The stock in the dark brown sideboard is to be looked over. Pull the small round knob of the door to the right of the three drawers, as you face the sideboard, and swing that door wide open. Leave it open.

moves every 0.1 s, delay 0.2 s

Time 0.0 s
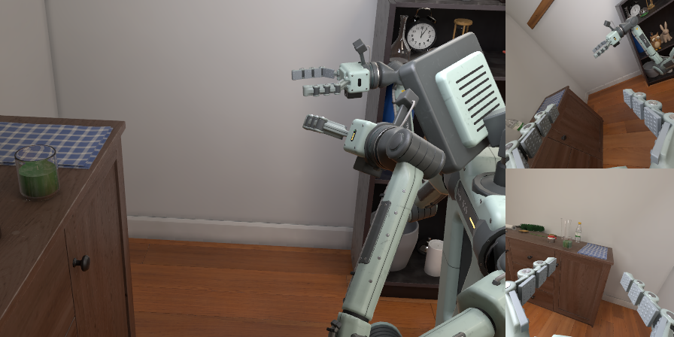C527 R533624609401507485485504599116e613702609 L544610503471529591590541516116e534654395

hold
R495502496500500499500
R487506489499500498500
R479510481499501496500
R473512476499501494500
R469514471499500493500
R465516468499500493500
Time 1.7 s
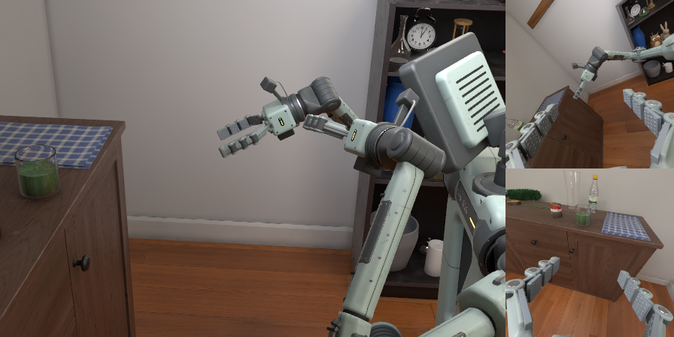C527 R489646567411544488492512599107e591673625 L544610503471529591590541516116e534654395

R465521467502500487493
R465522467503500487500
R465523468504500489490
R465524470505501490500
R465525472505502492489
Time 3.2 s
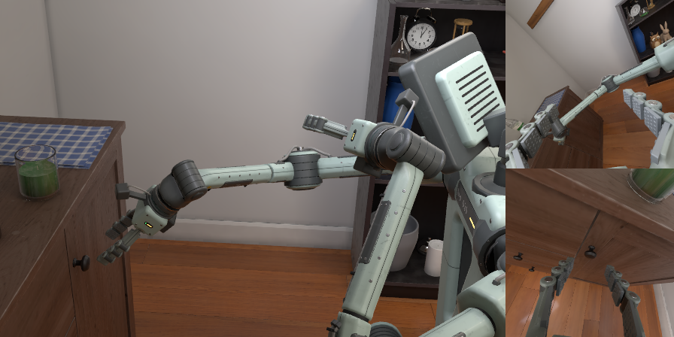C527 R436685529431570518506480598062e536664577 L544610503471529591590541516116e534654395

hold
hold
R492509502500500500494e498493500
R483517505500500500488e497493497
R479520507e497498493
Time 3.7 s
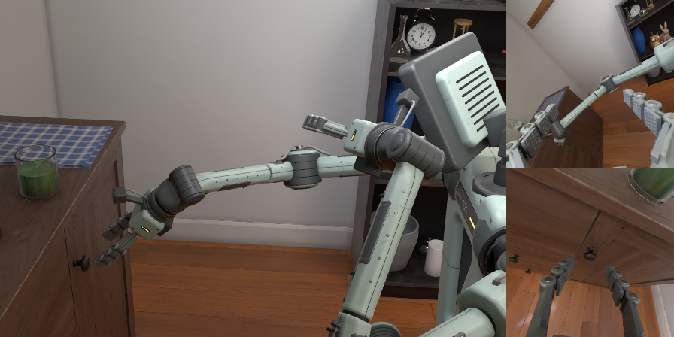C527 R435686529430569519506479598062e536663576 L544610503471529591590541516116e534654395

R480520506500500500484
R483517504e497498492
R487513503e497494495
R492507502e498496497
R496503501e499499498
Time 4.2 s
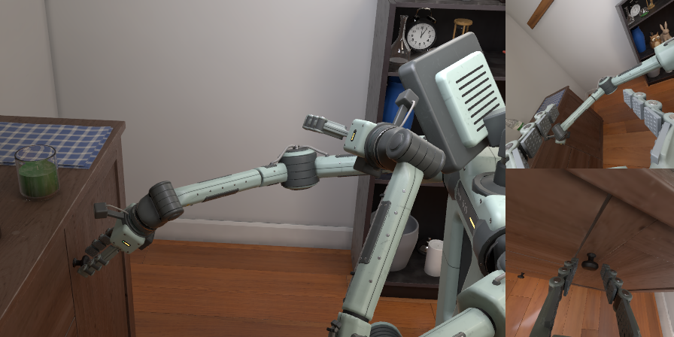C527 R424697532431569520507479597046e534661572 L544610503471529591590541516116e534654395

R498502501e501499501
Re501500501
hold
R501500500500500500460
R500500500500500500460
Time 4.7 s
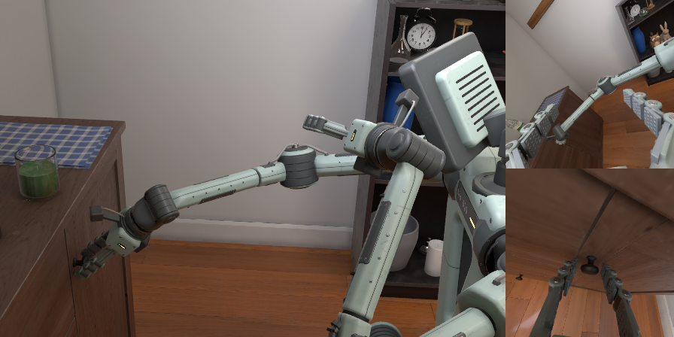C527 R422698532430569520507479598046e533660571 L544610503471529591590541516116e534654395

R500500500500500500460
R500500499500500500460
R500500500500500500464
hold
hold
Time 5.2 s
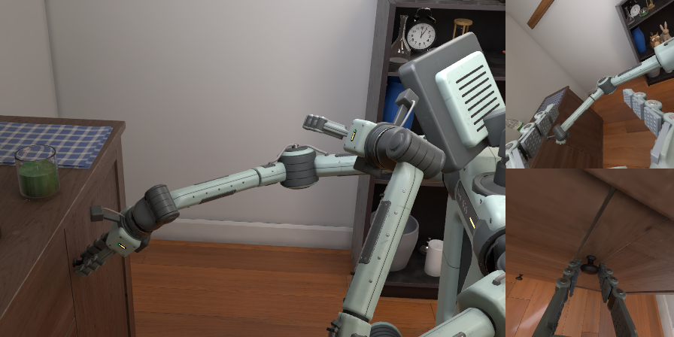C527 R423698532430569520507479598033e533660571 L544610503471529591590541516116e534654395

hold
hold
hold
R504500499500498500500
R510500499500497500500
R516500499500495500500
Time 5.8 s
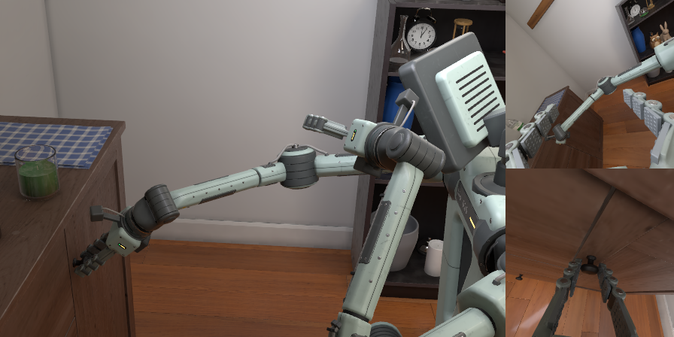C527 R423698532430569520507479598032e533660571 L544610503471529591590541516116e534654395

R523500500500494500500
R533500501500491499500
R541500503500489498500
R547500506500488498500
R551500508500487497500
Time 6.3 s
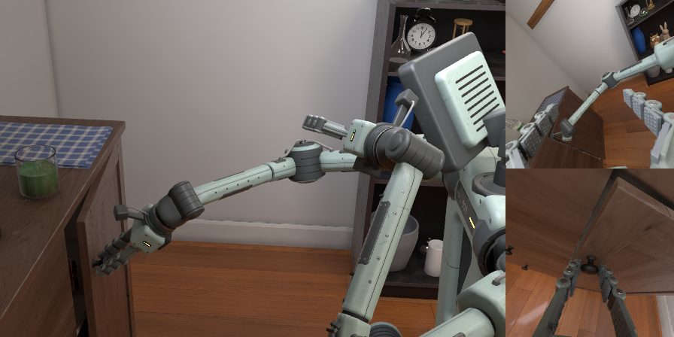C527 R435698533428569511495479598032e538662583 L544610503471529591590540515116e534654395

R553500512500486496500
R552500515500486496500
R551500518501487496500
R550500520501487495500e543485537
R549500523502487495500
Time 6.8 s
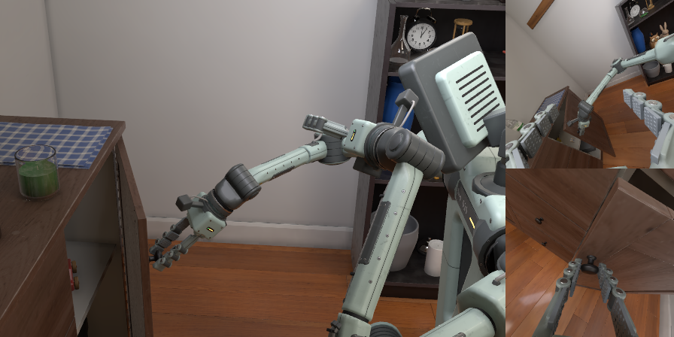C527 R463698540430571492469479593033e557663609 L544610503471529591590540515116e535654395

R547500526502487495500
R546500529502487496500
R545501531502488496500
R543501534503488495500
R541501536504488495500
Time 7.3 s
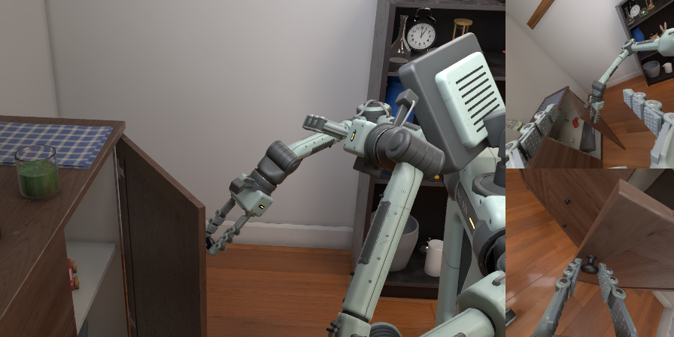C527 R489698555439575476444479580033e584654628 L544610503471529591590540515116e534654395

R539501539504488496500
R537501541504488496500
R534501543504488496500
R532501545504488496500
R530501548505488496500
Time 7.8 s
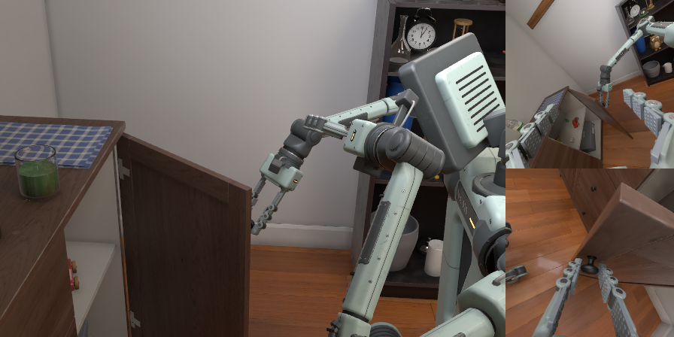C527 R510697577451580466424479561033e614642635 L544610503471529591590540515116e534654395

R527501549505488497500
R524501550505488497500
R522502552505488497500
R519502554505488498500e505501499
R516502555505488498500e498505501
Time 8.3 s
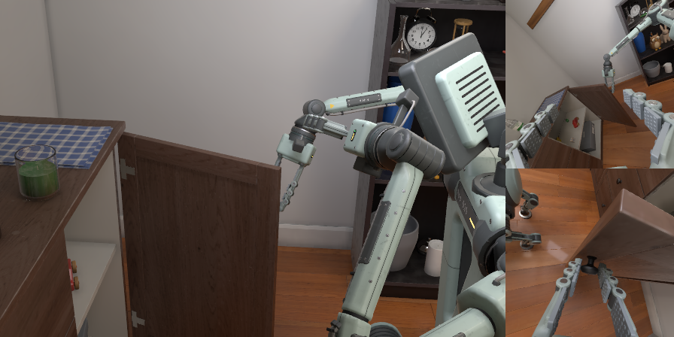C527 R524697603464584460410479538033e629634634 L544610503471529591590540515116e534654395

R512502555505488498500
R509502556504488498500
R506502557504487499500
R503502556504488499500
R500502551504489500500
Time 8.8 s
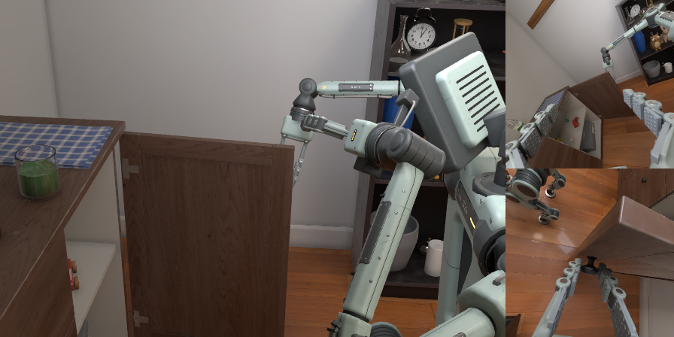C527 R530697633476587457403479511033e627636634 L544610503471529591590541516116e534654395

R498502546503490500500
R497502539502492500500
R496502531502494500500
R497502522502497500500
R498502514502498500500
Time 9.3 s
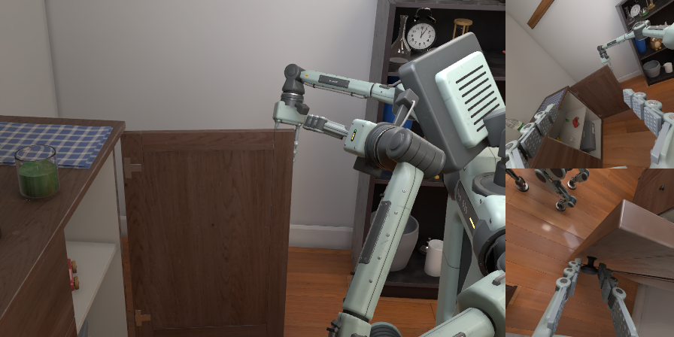C527 R529697657486588454403479489033e607643635 L544610503471529591590541516116e534654395

R499502508
hold
hold
hold
R499502501501501500521
hold
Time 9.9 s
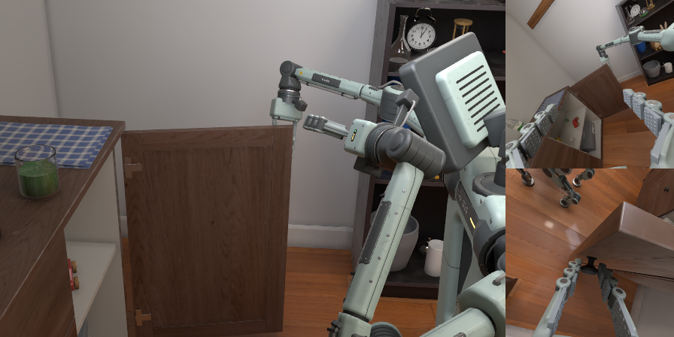C527 R528697662488588455403479485033e599645633 L544610503471529591590541516116e534654395

hold
hold
hold
hold
hold
hold
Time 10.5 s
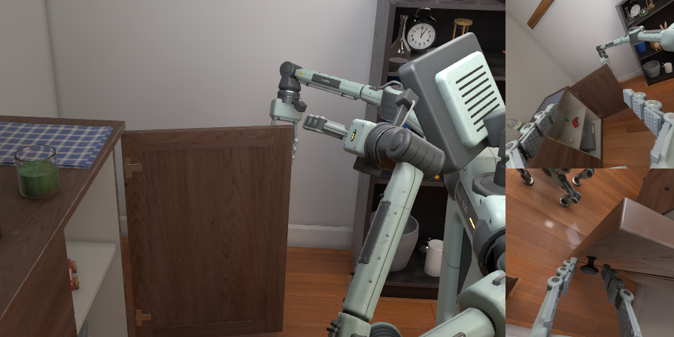C527 R528698662487589455403479485054e599645633 L544610503471529591590541516116e534654395

R501496502500501500514
R503488506500502500500
R506479510500505500523
R511471513501508500500
R517465514501512500523
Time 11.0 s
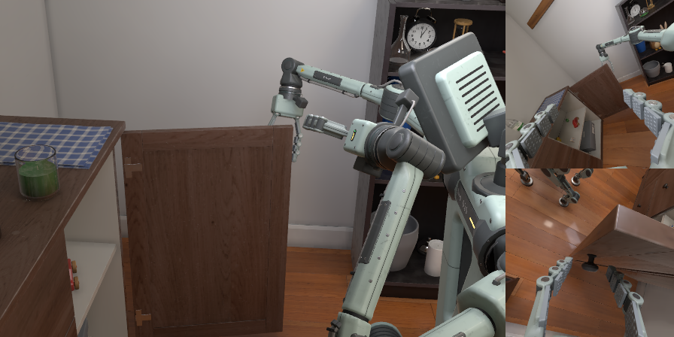C527 R529693665486589456403479489073e600644633 L544610503471529591590541516116e534654395

R522463514501515500500
R526463513502516500500
R530465511502517499500
R529469509501517499500
R527474507501515500500
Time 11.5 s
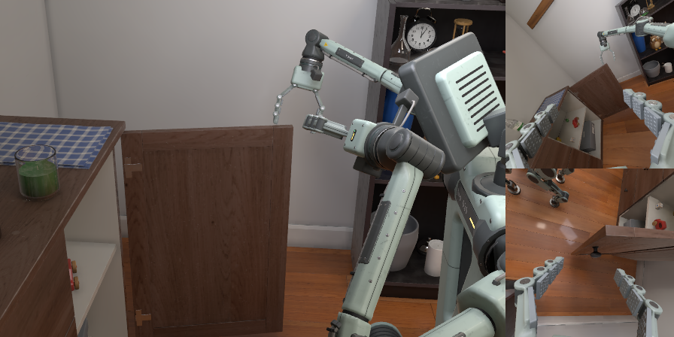C527 R540675672476590464403479512096e610640635 L544610503471529591590541516116e534654395

R522480505501511500500
R516485503500508500500
R510492502500505500500
hold
R501500500
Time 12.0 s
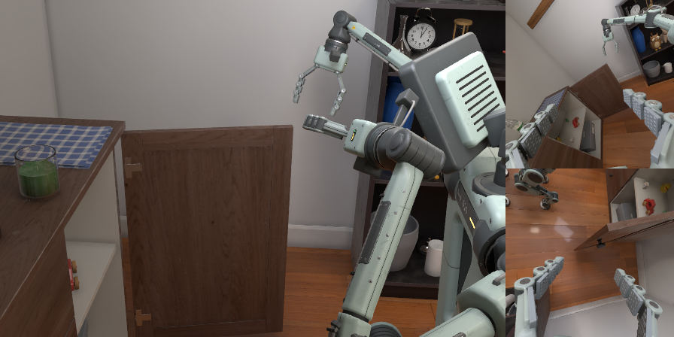C527 R552663675469591472408479534096e625637634 L544610503471529591590540516116e534654395

hold
hold
hold
hold
hold
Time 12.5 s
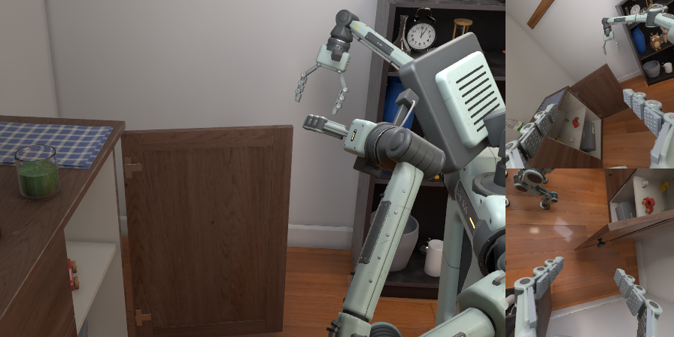C527 R552663675468591472409479535096e626637634 L544610503471529591590541516116e534654395

hold
hold
hold
hold
hold
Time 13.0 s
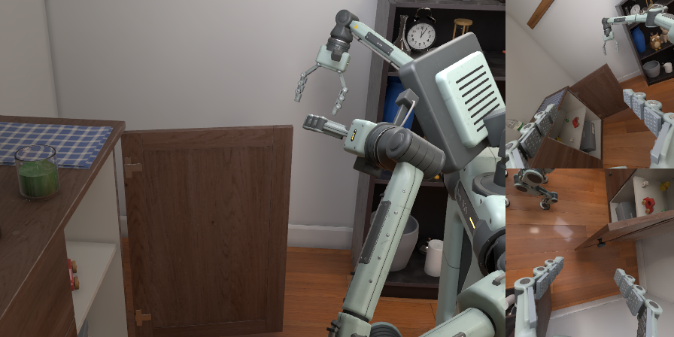C527 R552663675468591472409479535096e626637634 L544610503471529591590541516116e534654395

done
